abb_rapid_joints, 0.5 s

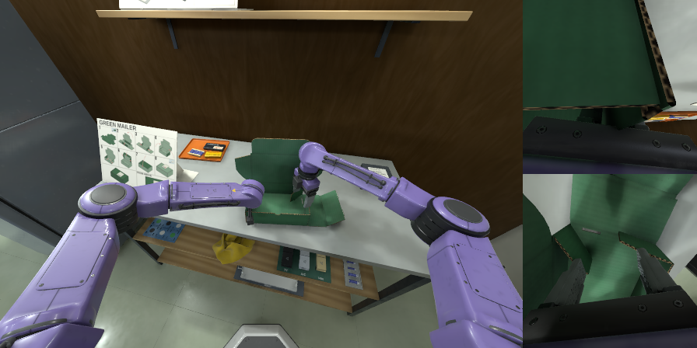R joints 84 35 93 83 -60 -109 -29, 566 -161 80, 0 -1 -100, -93 -36 0, 73. L joints 90 21 70 91 -105 -81 100, 599 55 29, 57 10 -81, 7 98 17, 21. Torso joints 753. Base. Head 0 44. Camera 125 0 624, 72 0 -69, 0 -100 0
T_ROB_R: MoveAbsJ [84.1,34.7,93.0,82.7,-60.2,-108.6,-28.6], vmax, fine, tool0;
T_ROB_R: g_MoveTo 73.2;
T_ROB_L: MoveAbsJ [90.0,20.5,70.5,91.0,-104.9,-81.2,100.1], vmax, fine, tool0;
T_ROB_L: g_MoveTo 21.4;
Set_torso [752.9];
Set_base [0.0,0.0,0.0];
Set_head [0.1,43.9];

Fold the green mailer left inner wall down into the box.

T_ROB_R: MoveAbsJ [83.2,33.8,92.8,80.8,-59.8,-108.4,-29.8], vmax, fine, tool0;
T_ROB_R: g_MoveTo 74.3;
T_ROB_L: MoveAbsJ [88.4,19.2,69.0,88.8,-107.4,-80.1,100.7], vmax, fine, tool0;
T_ROB_L: g_MoveTo 18.8;
Set_torso [750.4];
Set_base [-0.1,0.0,0.0];
